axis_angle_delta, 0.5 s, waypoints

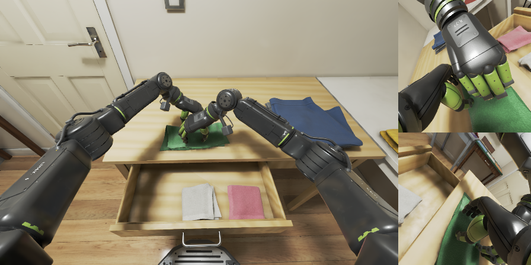R 507 19 837, 7 5 -100, -7 100 4, 50, tips 15 15 124, 21 79 126, 4 80 126, -12 80 121, -28 82 109. L 585 22 836, -7 -4 -100, -7 100 -3, 50, tips 15 -15 124, 21 -79 125, 4 -79 125, -12 -80 121, -28 -82 109. Base. Head 0 49. Camera 102 0 1346, 66 0 -75, 0 -100 0

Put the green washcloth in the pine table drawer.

right position: 0.0 0.0 -1.3; rotation: 0.98 0.21 0.01 0.5; gripper: 5.0; thumb: 0.0 -0.1 0.0; index: 0.0 0.0 0.0; middle: 0.0 0.0 0.0; ring: 0.0 0.0 0.0; little: 0.0 0.0 0.0
left position: -0.1 0.0 -1.3; gripper: 4.9; thumb: 0.0 0.0 0.0; index: 0.0 0.0 0.0; middle: 0.0 0.0 0.0; ring: 0.0 0.0 0.0; little: 0.0 0.0 0.0
base: 0.0 0.0 0.0
head: -0.1 0.0
